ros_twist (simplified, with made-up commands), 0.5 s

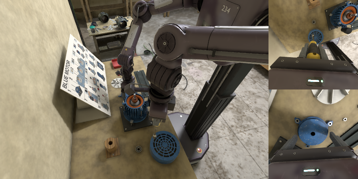R 474 -192 35, 0 0 -100, -71 -71 0, 110. L 448 246 386, -1 -1 -100, -42 -91 1, 33. Base. Camera 570 475 821, -13 -65 -75, -97 23 -3

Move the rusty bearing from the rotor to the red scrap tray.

right_twist: {linear: {x: -0.001, y: 0.033, z: 0.187}, angular: {x: 0.00, y: 0.00, z: -0.14}}
right_gripper: {position: 0.072}
left_twist: {linear: {x: 0.000, y: -0.001, z: 0.000}, angular: {x: 0.00, y: 0.00, z: 0.00}}
left_gripper: {position: 0.000}
cmd_vel: {linear: {x: 0.000, y: 0.000}, angular: {z: 0.000}}
